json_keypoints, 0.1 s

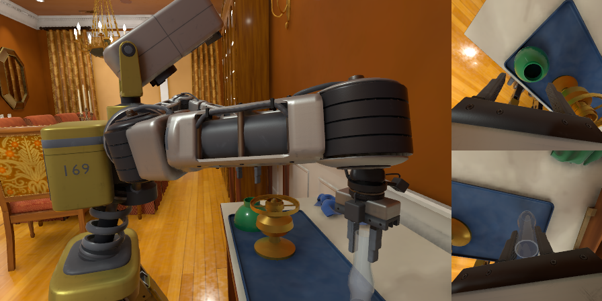R 468 -250 900, 0 0 -100, 18 -98 0, 33. L 422 234 938, 0 -1 -100, 34 -94 1, 84. Base. Camera 38 -652 1217, 32 93 -18, 94 -33 -4
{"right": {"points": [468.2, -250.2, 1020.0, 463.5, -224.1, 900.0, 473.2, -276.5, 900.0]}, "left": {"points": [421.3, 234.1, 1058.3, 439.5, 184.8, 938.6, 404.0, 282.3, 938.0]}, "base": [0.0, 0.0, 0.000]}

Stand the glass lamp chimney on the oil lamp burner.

{"right": {"points": [465.0, -240.7, 1050.8, 462.1, -219.5, 930.7, 470.0, -262.1, 930.8]}, "left": {"points": [420.9, 234.3, 1058.5, 439.2, 184.9, 938.8, 403.7, 282.4, 938.2]}, "base": [-0.2, 0.0, 0.000]}
